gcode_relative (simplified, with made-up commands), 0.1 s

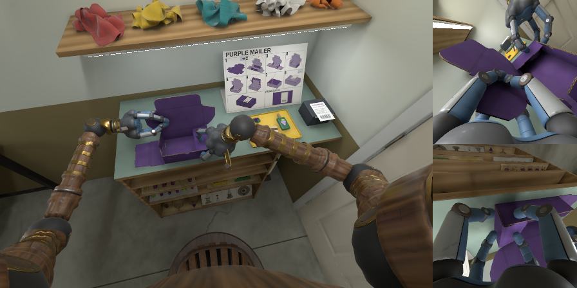R 557 -33 916, 34 37 -87, 52 69 50, 66, tips 0 -42 177, 41 -1 177, -3 44 177, -40 0 177. L 663 146 983, 5 -100 -9, -100 -4 -6, 0, tips 0 6 177, 12 4 180, 8 -11 178, -5 -10 173. Base. Head -7 57. Camera 103 -8 1644, 54 -7 -84, -13 -99 0

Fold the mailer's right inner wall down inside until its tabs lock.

T1 G91 G1 X-1.6 Y1.2 Z-2.2 A-1.4 B2.1 C-0.5 S62.9
T2 G91 G1 X0.0 Y0.0 Z0.0 A0.0 B0.0 C0.0 S0.5
